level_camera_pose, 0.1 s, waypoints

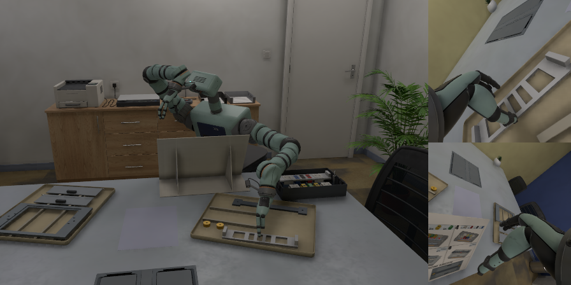R -203 393 1605, 0 100 0, -61 0 -79, 81, tips 13 -10 103, 18 89 104, 3 90 105. L 165 691 1121, 0 100 1, 23 -1 97, 43, tips 13 -1 104, 13 -77 105, 5 -36 63. Base. Camera 742, 0 31 95, 100 0 0
R449598651500600500439500421081t500500500i500500500m500500500 L541673530500600501523499597043t500500500i500500500m500500500 B500500500

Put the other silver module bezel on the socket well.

L541674530499600500524500597042
